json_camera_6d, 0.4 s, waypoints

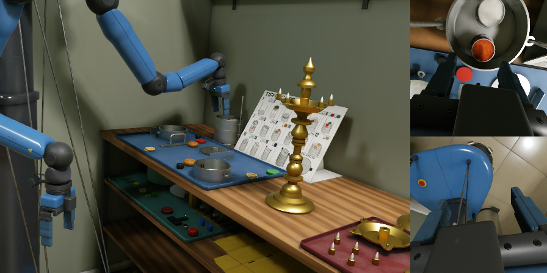R -407 267 1120, -9 97 23, -24 21 -95, 94. L 72 -117 1825, 8 93 36, 59 24 -77, 64. Base. Camera 1308, 8 -97 -24
{"right": {"position": [-0.407, 0.267, 1.120], "rotation": [0.967, 0.139, -0.212, -0.238, 0.208, -0.949], "gripper": 0.094}, "left": {"position": [0.072, -0.117, 1.825], "rotation": [0.807, -0.272, 0.524, 0.585, 0.244, -0.773], "gripper": 0.064}, "base": [0.000, 0.000, 0.000]}

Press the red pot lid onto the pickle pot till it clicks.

{"right": {"position": [-0.407, 0.266, 1.119], "rotation": [0.968, 0.137, -0.212, -0.238, 0.213, -0.948], "gripper": 0.094}, "left": {"position": [0.004, -0.076, 1.805], "rotation": [0.811, -0.131, 0.571, 0.585, 0.244, -0.774], "gripper": 0.064}, "base": [0.000, 0.000, 0.000]}
